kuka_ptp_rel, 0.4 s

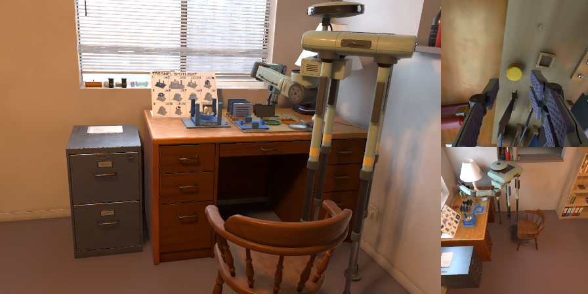R joints 26 101 99 71 83 95 34, 560 -506 66, 13 16 -98, -77 63 0, 46. Torso joints 605. Base. Camera -252 1900 576, 41 -86 -31, -89 -45 5

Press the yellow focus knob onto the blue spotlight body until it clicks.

PTP_REL {A1 0.18, A2 -0.51, A3 0.35, A4 -0.09, A5 0.30, A6 -0.40, A7 -0.37}
